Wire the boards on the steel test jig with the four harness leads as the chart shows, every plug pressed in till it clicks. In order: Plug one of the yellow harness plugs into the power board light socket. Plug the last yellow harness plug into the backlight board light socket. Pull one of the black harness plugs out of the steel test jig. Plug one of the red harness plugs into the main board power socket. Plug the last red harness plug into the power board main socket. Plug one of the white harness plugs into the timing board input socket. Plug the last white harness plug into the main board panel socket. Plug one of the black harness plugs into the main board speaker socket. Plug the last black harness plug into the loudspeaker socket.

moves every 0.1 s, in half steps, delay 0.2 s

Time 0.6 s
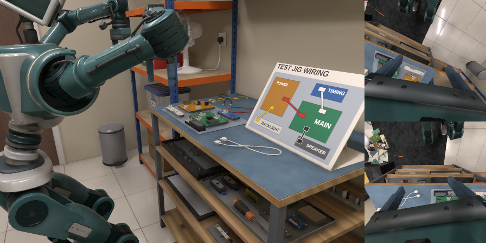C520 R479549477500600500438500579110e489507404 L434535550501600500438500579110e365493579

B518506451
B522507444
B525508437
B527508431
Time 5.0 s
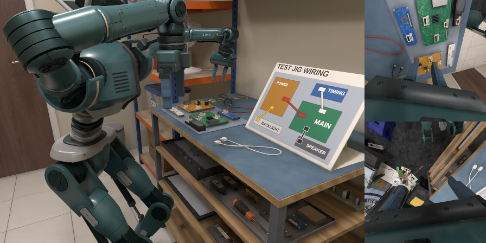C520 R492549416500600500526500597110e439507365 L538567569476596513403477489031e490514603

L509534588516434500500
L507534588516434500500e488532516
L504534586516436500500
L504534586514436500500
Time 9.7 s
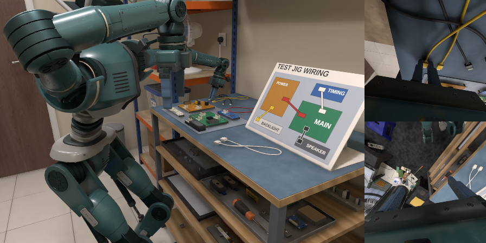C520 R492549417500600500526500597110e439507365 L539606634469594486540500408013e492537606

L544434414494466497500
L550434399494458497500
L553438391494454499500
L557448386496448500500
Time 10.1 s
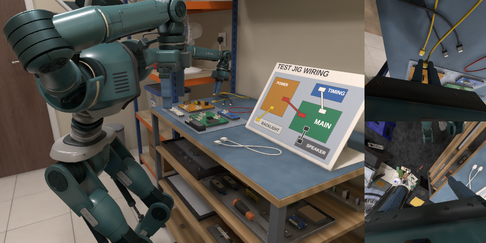C520 R492549416500600500526500597110e439507365 L545594621475594478556496417013e489532608

L559460384498444502500
L560476382500440504500e522480481
L563496384500436504500
L563518386503434506500
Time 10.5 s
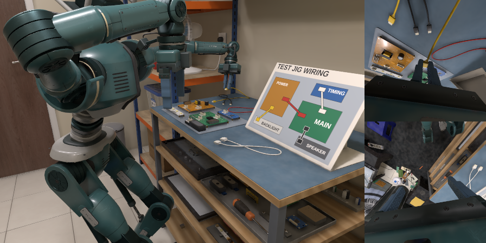C520 R492549416500600500526500597110e439507365 L557582596485594468583494444013e491529607

L561538390503434506500
L562554392502436504500
L560564398502438502500
L555570407502444502500
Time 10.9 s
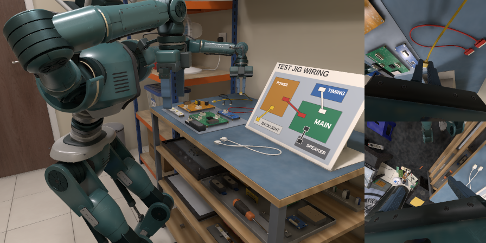C520 R492549416500600500526500597110e439507365 L571585571497594465599498488013e498526600

L550570415500450500500
L540562435500460498500e537510453
L529554456500472498500
L515540478500484498500
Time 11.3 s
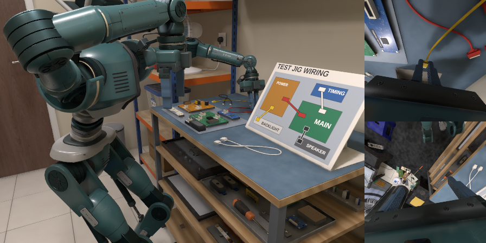C520 R492549416500600500526500597110e439507365 L583599550510594467595501530013e508529590

L505528491500492500500
L502514498
L502516500
hold
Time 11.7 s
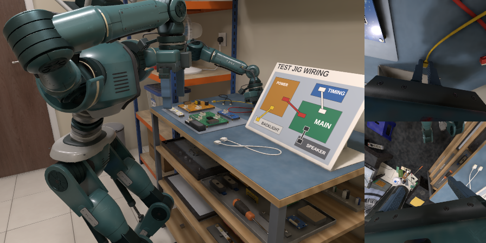C520 R492549416500600500526500597110e439507365 L587607544515594469590500543013e512531585

hold
L502508500
L502502500502500500517
hold
L500500500
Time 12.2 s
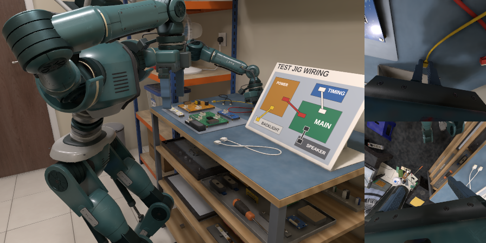C520 R492549416500600500526500597110e439507365 L587607544515594469590500544013e512531584

hold
hold
L500492500
L502484500
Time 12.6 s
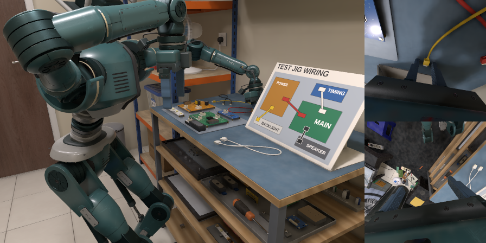C520 R492549416500600500526500597110e439507365 L587607543515594469590500544030e512531584

L502470498
L502458498
L502448496
L502450496
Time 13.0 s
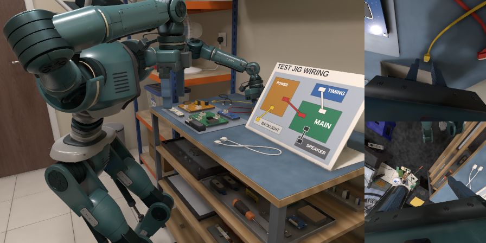C520 R492549416500600500526500597110e439507365 L587602543515594469590500544030e512529585

L503460496
L503472496
L502486498
hold
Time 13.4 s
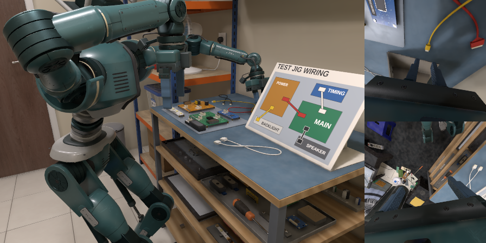C520 R492549416500600500526500597110e439507365 L587592542515594469590500544030e511525585

L500500500
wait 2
L498500504502508496500
L497500508505516491500
L496500515506526485500
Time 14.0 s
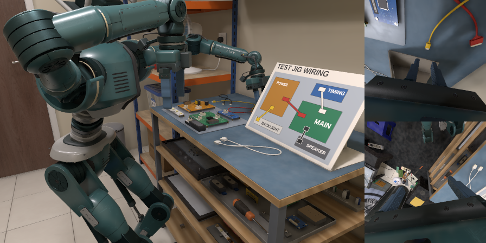C520 R492549416500600500526500597110e439507365 L588591542515594469590500544030e511524585

L496502519510538479500
L496502521513548470500
L494498521514556468500
L494496519514558466500
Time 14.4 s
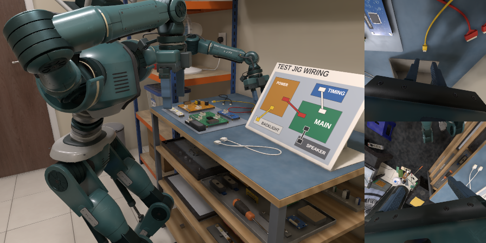C520 R492549416500600500526500597110e439507365 L587591545520594471596488525030e508524589

L498494514514558466500
L499494510514558468500
L499494506514560468500
L498494504514560466500e482508520
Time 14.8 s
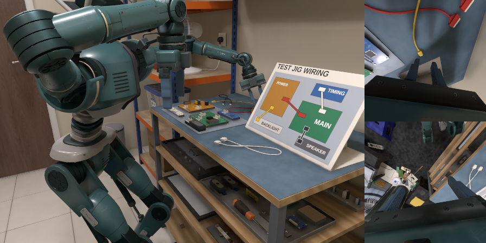C520 R492549416500600500526500597110e439507365 L586591549531590470591463482030e502526596

L498494504516558466500
L498492502516558468500
L498494500516558468500
L500494500516558466500
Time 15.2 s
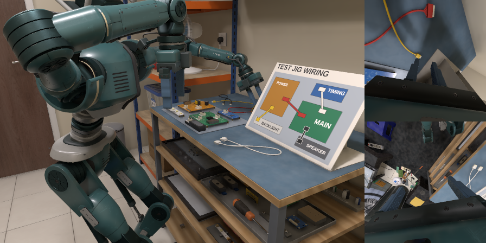C520 R492549416500600500526500597110e439507365 L586589550539585465562448442030e498528601

L498496500516558466500
L498498500516558466500
L498500500516560466500
L498500502516558466500
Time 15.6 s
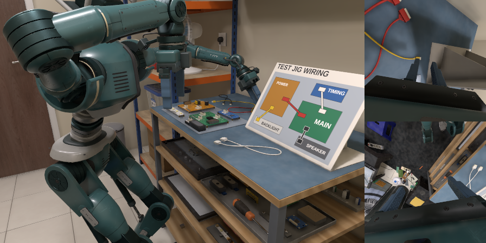C520 R492549416500600500526500597110e439507365 L585588550543580457517447417030e495531604

L497502504516558466500
L495506507516558466500
L493512509516558466500
L491516511516558466500
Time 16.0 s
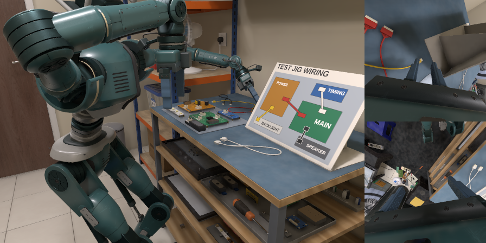C520 R492549416500600500526500597110e439507365 L585588550542575448467460415030e493534606

L490518513516558466500
L490520515515554470500
L490520515511546475500e504506498
L491516511508532481500
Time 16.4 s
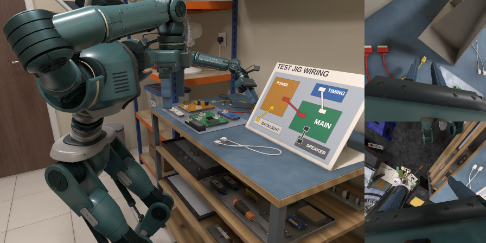C520 R492549416500600500526500597110e439507365 L583591553537571440426483435030e492538606

L495510509507520487500
L497506504503510496500
hold
L500500500
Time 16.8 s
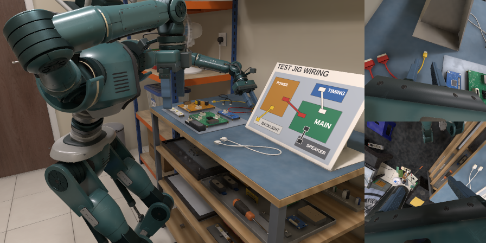C520 R492549416500600500526500597110e439507365 L581595556532571437411499455030e492539606

hold
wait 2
L503508492
L508516483
L515526472
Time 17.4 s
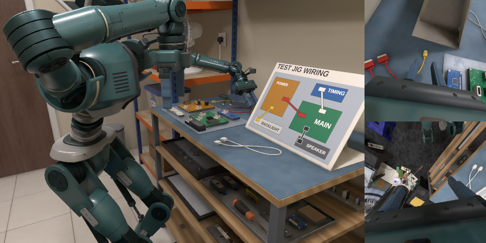C520 R492549416500600500526500597110e439507365 L581595556531571436410500456030e492539606

L520534465502500500500
L518538466
L515536472
L508528483
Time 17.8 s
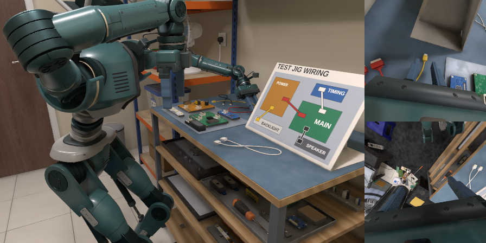C520 R492549416500600500526500597110e439507365 L584600550531571437410500456030e497541602

L505520491
L502512498
L500512498
hold
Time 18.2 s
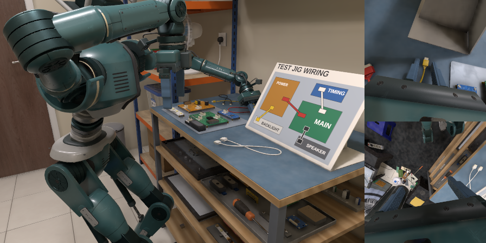C520 R492549416500600500526500597110e439507365 L586606546531571437410500456029e500544599

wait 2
L500506498
L500502500
hold
L500504500
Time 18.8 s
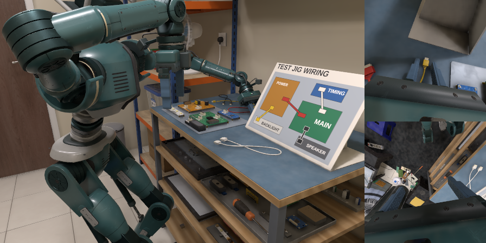C520 R492549416500600500526500597110e439507365 L586606546531571437410500456029e500544599

L500506498500500500470
hold
hold
hold
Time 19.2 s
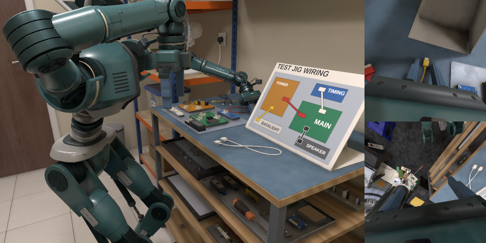C520 R492549416500600500526500597110e439507365 L587606546531571437410500456025e500544599

hold
hold
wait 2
L498496498
L496486498502504500500
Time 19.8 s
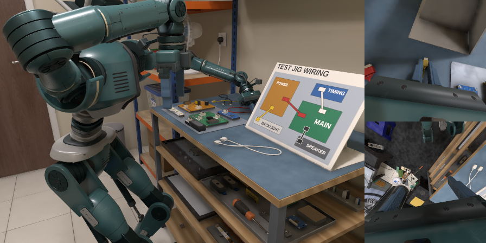C520 R492549416500600500526500597110e439507365 L587606546531571437410500456012e500544599

L492464497505508495500
L483444494511514491500
L473430491518526484500
L463424490526534479500
